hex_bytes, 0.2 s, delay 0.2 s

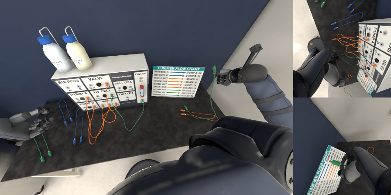R 384 358 462, -45 48 75, 85 48 20, 0, tips 17 36 106, 19 51 108, 7 45 63, -10 42 56, -22 42 51. L -387 357 193, 72 26 64, 26 -96 11, 21, tips 16 -22 107, 17 -72 108, 7 -43 74, -10 -40 66, -21 -39 59. Base. Head -26 52. Camera 762, 0 78 62, 100 0 0

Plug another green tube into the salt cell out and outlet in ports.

8AD6D060F8CB8B382BFFF800800800800800800800800800800800800800800800800800800800800800C7C800800800800800800800800800800800800800800800800800800800800
